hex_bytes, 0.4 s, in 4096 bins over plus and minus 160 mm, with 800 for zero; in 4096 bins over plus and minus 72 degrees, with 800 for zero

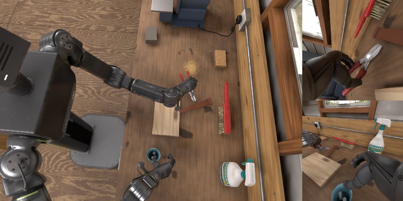R 51 877 53, -4 79 61, 100 0 8, 46, tips 12 10 104, 20 68 105, 5 68 105, -8 34 56, -18 33 50. L 207 958 439, 13 79 60, -90 34 -26, 43, tips 13 -11 104, 17 -66 106, 3 -67 105, -10 -59 102, -23 -61 92. Camera 1020, 0 94 34, 100 0 0

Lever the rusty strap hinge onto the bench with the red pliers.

8008008008008008006BB8008008008008008008008008008008008008008008008B982185C800800800A7A800800800800800800800800800800800800800800800
